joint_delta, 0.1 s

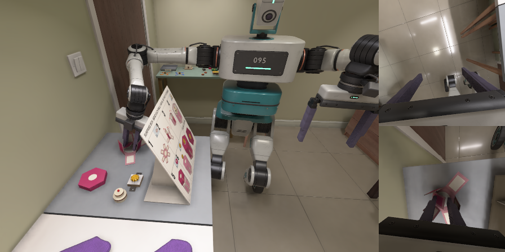R joints 104 75 -116 103 -106 85 32, 413 -499 20, 0 -31 -95, 3 95 -31, 34. L joints 108 46 -93 107 105 -96 61, 426 199 172, 0 0 -100, 0 -100 0, 128. Torso joints 199. Base. Camera 943 -115 512, -82 -19 -55, -22 98 -1

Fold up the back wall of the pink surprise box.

R492516507476540470458501 L500498500498500500500500 B500500500
